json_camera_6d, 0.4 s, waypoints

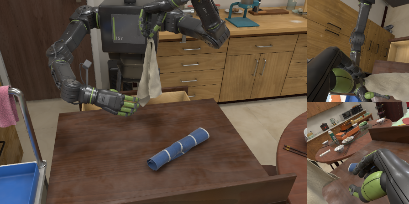R -73 -9 1014, 70 7 71, 67 29 -69, 23, tips 15 28 124, 21 65 125, 4 67 125, -12 66 122, -28 68 109. L -18 -243 984, -31 89 32, 82 42 -38, 0, tips 14 -38 125, 21 -51 126, 4 -47 126, -13 -47 122, -28 -49 110. Base. Camera 1496, 1 -84 -54
{"right": {"position": [-0.073, -0.009, 1.014], "rotation": [0.254, -0.955, -0.150, 0.670, 0.286, -0.685], "gripper": 0.023, "thumb": [0.015, 0.028, 0.124], "index": [0.021, 0.065, 0.125], "middle": [0.004, 0.067, 0.125], "ring": [-0.012, 0.066, 0.122], "little": [-0.028, 0.068, 0.109]}, "left": {"position": [-0.018, -0.243, 0.984], "rotation": [0.473, -0.150, 0.868, 0.825, 0.422, -0.376], "gripper": 0.000, "thumb": [0.014, -0.038, 0.125], "index": [0.021, -0.051, 0.126], "middle": [0.004, -0.047, 0.126], "ring": [-0.013, -0.047, 0.122], "little": [-0.028, -0.049, 0.110]}, "base": [0.000, 0.000, 0.000]}

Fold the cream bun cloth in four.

{"right": {"position": [-0.048, -0.017, 1.019], "rotation": [0.131, -0.986, -0.107, 0.695, 0.168, -0.699], "gripper": 0.022, "thumb": [0.015, 0.028, 0.124], "index": [0.021, 0.065, 0.125], "middle": [0.004, 0.065, 0.125], "ring": [-0.012, 0.066, 0.122], "little": [-0.028, 0.068, 0.109]}, "left": {"position": [-0.018, -0.243, 0.984], "rotation": [0.473, -0.150, 0.868, 0.825, 0.423, -0.376], "gripper": 0.000, "thumb": [0.016, -0.053, 0.121], "index": [0.020, -0.043, 0.123], "middle": [0.004, -0.044, 0.124], "ring": [-0.013, -0.047, 0.122], "little": [-0.028, -0.049, 0.110]}, "base": [0.000, 0.000, 0.000]}
